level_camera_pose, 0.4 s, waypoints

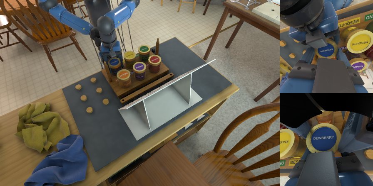R -165 660 605, 46 62 -64, -81 0 -58, 73. L -166 604 606, 0 100 0, 99 0 10, 71. Base. Camera 723, -3 84 55, 100 4 0
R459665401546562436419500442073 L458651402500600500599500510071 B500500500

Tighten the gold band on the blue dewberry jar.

R459665401547562437419500441063 L459651402500600500600500494061
